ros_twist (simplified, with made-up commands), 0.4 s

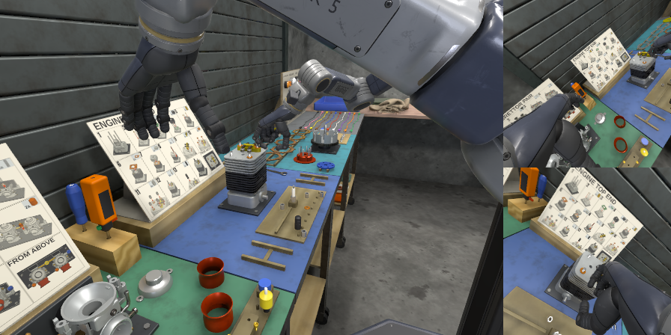R 511 -13 190, 1 0 -100, 100 -1 1, 14, tips 18 26 107, 17 67 108, 7 43 74, -10 40 65, -21 39 59. L 461 438 356, -6 -17 -98, -94 34 0, 96, tips 15 23 117, 21 -117 118, 4 -117 119, -13 -117 115, -28 -115 94. Base. Camera 231 735 457, 39 -84 -37, -91 -41 -4

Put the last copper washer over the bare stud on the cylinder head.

right_twist: {linear: {x: -0.187, y: -0.049, z: -0.106}, angular: {x: -0.02, y: 0.01, z: -0.66}}
right_gripper: {position: 0.014}
right_thumb: {thumb_x: 0.000, thumb_y: 0.000, thumb_z: 0.000}
right_index: {index_x: 0.000, index_y: 0.000, index_z: 0.000}
right_middle: {middle_x: 0.000, middle_y: 0.000, middle_z: 0.000}
right_ring: {ring_x: 0.000, ring_y: 0.000, ring_z: 0.000}
right_little: {little_x: 0.000, little_y: 0.000, little_z: 0.000}
left_twist: {linear: {x: -0.001, y: -0.001, z: 0.000}, angular: {x: 0.00, y: 0.00, z: 0.00}}
left_gripper: {position: 0.096}
left_thumb: {thumb_x: 0.000, thumb_y: 0.000, thumb_z: 0.000}
left_index: {index_x: 0.000, index_y: 0.000, index_z: 0.000}
left_middle: {middle_x: 0.000, middle_y: 0.000, middle_z: 0.000}
left_ring: {ring_x: 0.000, ring_y: 0.000, ring_z: 0.000}
left_little: {little_x: 0.000, little_y: 0.000, little_z: 0.000}
cmd_vel: {linear: {x: 0.000, y: 0.000}, angular: {z: 0.000}}
